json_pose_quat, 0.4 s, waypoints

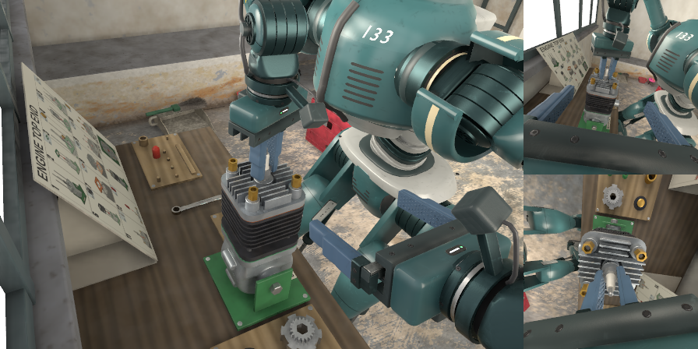R 325 105 999, 0 0 -100, 93 37 0, 20. L 311 305 1072, 1 -97 -26, -100 -1 0, 110. Base. Camera 563 511 1366, -39 -67 -63, -89 45 6
{"right": {"position": [0.325, 0.105, 0.999], "rotation": [0.000, 0.559, 0.829, 0.001], "gripper": 0.020}, "left": {"position": [0.311, 0.305, 1.072], "rotation": [0.428, 0.562, -0.560, 0.432], "gripper": 0.110}, "base": [0.000, 0.000, 0.000]}

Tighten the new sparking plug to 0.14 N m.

{"right": {"position": [0.326, 0.104, 0.999], "rotation": [0.000, 0.558, 0.830, 0.001], "gripper": 0.031}, "left": {"position": [0.311, 0.304, 1.072], "rotation": [0.428, 0.562, -0.561, 0.432]}}
